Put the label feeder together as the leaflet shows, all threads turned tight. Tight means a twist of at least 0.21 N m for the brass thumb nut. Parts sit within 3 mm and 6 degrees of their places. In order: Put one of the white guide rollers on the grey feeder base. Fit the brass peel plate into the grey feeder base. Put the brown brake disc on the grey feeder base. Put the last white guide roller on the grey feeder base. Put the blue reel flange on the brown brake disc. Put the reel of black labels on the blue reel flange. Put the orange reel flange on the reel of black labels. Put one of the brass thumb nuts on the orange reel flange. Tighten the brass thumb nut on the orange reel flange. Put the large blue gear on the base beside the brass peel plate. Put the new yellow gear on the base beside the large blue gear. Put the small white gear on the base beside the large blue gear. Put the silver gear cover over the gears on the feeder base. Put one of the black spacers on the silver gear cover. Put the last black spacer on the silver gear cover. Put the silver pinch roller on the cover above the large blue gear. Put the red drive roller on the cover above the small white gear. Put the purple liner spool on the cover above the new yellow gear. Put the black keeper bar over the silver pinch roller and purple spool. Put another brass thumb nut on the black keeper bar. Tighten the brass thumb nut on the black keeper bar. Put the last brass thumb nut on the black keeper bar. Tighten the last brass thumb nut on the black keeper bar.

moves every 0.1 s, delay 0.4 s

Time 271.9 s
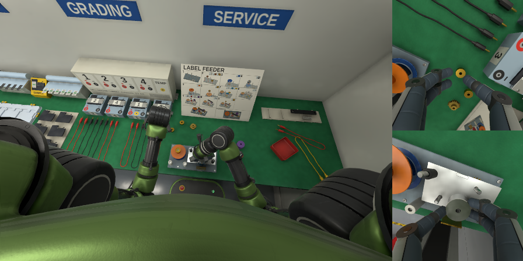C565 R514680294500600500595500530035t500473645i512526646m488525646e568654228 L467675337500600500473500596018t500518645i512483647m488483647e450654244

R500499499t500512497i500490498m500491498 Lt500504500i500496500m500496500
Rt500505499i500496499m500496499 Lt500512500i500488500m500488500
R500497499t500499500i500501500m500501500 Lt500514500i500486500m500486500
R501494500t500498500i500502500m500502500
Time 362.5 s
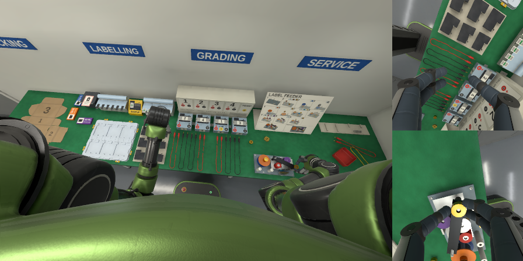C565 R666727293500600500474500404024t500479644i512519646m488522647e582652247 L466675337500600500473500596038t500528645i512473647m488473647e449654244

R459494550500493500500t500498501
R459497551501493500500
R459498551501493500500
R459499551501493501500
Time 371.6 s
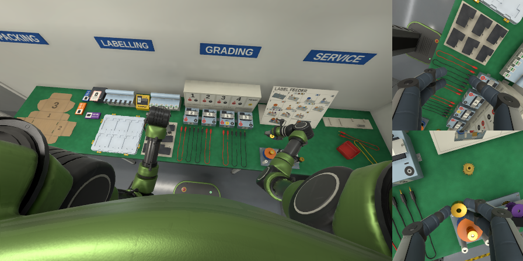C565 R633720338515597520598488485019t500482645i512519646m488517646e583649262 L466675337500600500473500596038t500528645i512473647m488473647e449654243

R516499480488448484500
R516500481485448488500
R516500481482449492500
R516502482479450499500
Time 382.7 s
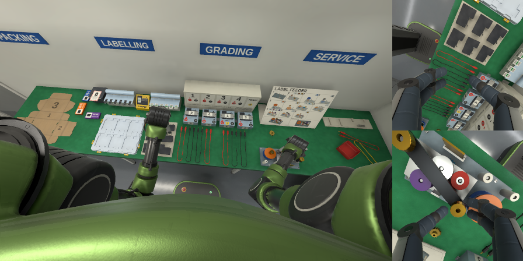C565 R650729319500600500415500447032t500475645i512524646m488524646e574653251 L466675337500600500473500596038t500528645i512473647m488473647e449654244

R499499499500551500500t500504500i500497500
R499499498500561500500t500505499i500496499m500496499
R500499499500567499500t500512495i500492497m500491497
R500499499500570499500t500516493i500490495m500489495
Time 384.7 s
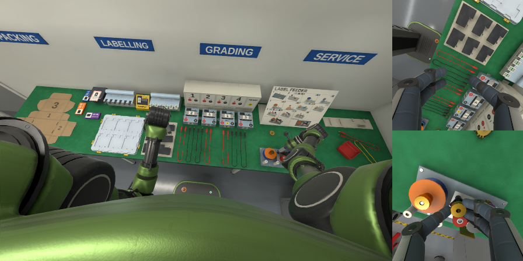C565 R649730318501600499600499506018t500481645i512516646m488517646e604637273 L466675336500600500473500596038t500528645i512473647m488473647e449654243

R499499499502571500500
R499499499502572499500
R499499499501572499500t500511496i500493498m500491497
R499499499501572499500m500492497
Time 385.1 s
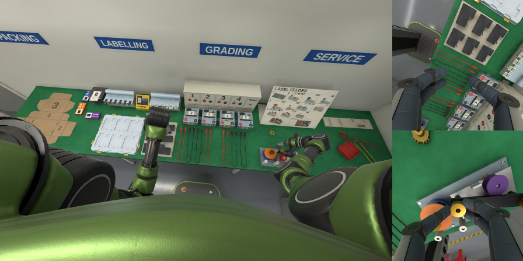C565 R649730318500600498577499437018t500481645i512516646m488517646e595645262 L466675336500600500473500596038t500528645i512473647m488473647e449654243

R499499499502569499500
R499499499502563498500t500511496i500494498
R499498499502556498500
R500498500502541498500
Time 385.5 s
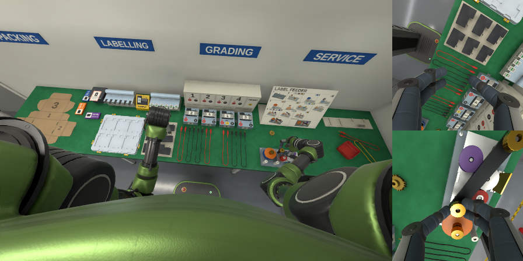C565 R650730319499600498503498400019t500480645i512516646m488516646e582651254 L466675337500600500473500596038t500528645i512473647m488473647e449654243

R500498500502523498500
hold
hold
hold
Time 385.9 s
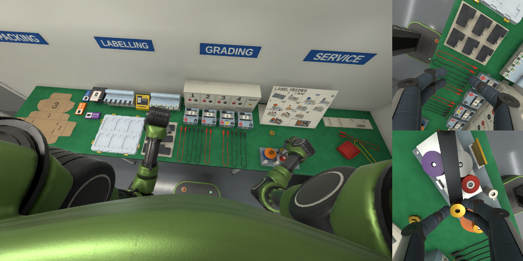C565 R650730319499600500436499423019t500480645i512516646m488516646e575653251 L466675337500600500473500596038t500528645i512473647m488473647e449654243

hold
Rt500512496i500493498m500491497
R499498500500500500500
hold
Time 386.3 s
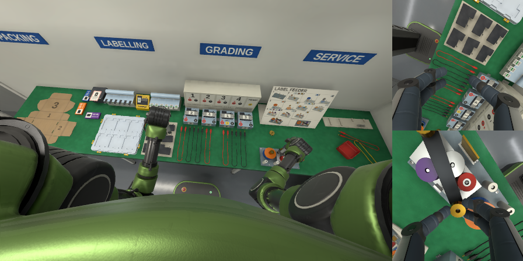C565 R650730319500600500433501425019t500481645i512516646m488517646e574653251 L466675337500600500473500596038t500528645i512473647m488473647e449654244

R499498500
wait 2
R499498500500497500500t500507498i500495498m500494498
R499498500500492500500t500502500i500499500m500498500
R499497500500478500500t500499500i500501500m500501500
R499496500500463500500t500498500i500502500m500502500
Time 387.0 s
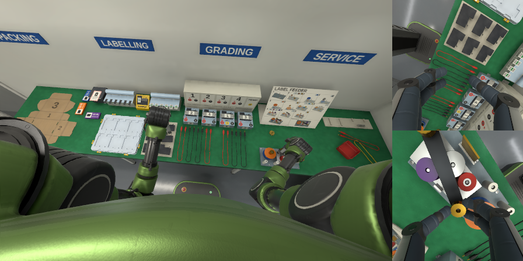C565 R650730319500600500433500425019t500481645i512516646m488517646e574653251 L466675337500600500473500596038t500528645i512473647m488473647e449654244

R499496499500450500500t500496500i500503500m500504500
R499497499501441500500i500503500m500504500
R499498499501434500500t500497500
R500499500501431500500t500499500i500503500m500503500
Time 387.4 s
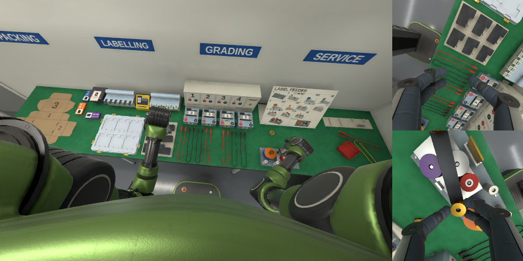C565 R650729319500600499451499413022t500479645i512519647m488518647e576653251 L466675337500600500473500596038t500528645i512473647m488473647e449654244

R500499500501429500500t500499500
R499499499501429501500
R499498499500429501500t500499500i500501500
R499498499500430501500
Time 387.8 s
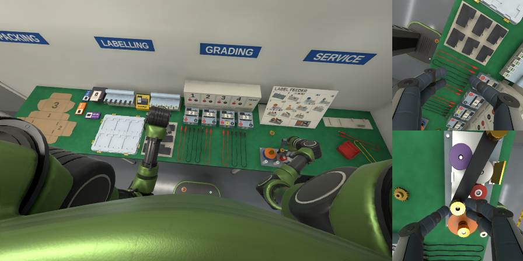C565 R649729319500600499524499403029t500476645i512522647m488522647e584651255 L466675337500600500473500596038t500528645i512473647m488473647e449654244

R499498498499430500500
R498498498499430500500
R498498498499430500500
R499498498499430500500
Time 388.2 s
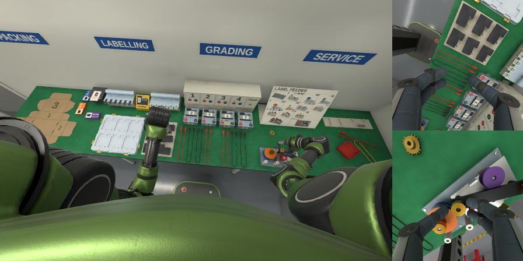C565 R649729319500600501589500454031t500475645i512524647m488524647e598644265 L466675337500600500473500596038t500528645i512473647m488473647e449654244

R499498498499429500500
R499498499499429500500
R499499499499429500500
R499499499499430500500
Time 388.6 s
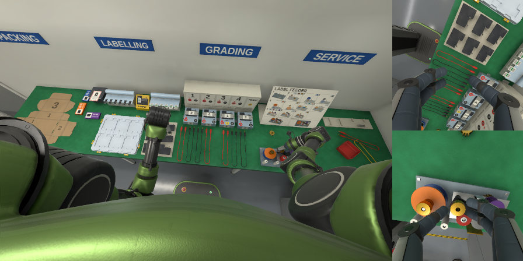C565 R649729318500600500593499536032t500475645i512524647m488524647e604637275 L466675337500600500473500596038t500528645i512473647m488473647e449654243

R499499499499430500500
R499499499500430500500
R499499499500430500500
R499499499500430499500
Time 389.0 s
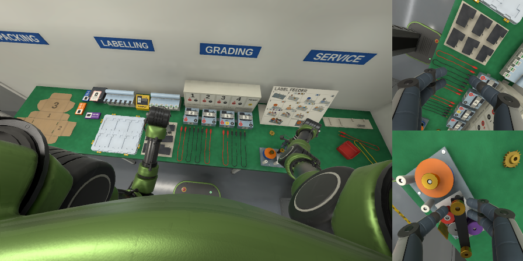C565 R650729318500600500534500594032t500475645i512524647m488524647e600637278 L466675337500600500473500596038t500528645i512473647m488473647e449654243

R500499499500430499500
R499499499500429499500
R499499499500429499500
R499499499500430499500
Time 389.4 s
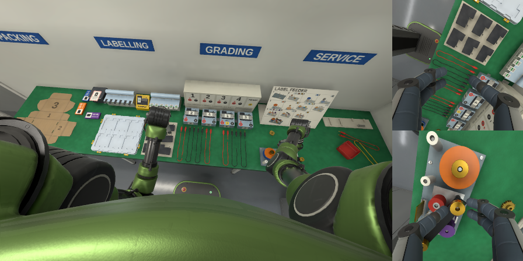C565 R650729318499600500443499582032t500475645i512524647m488524647e589645271 L466675337500600500473500596038t500528645i512473647m488473647e449654243

R500499499501432499500
R500501500501437499500
R500502500501443499500
R500502500501458499500
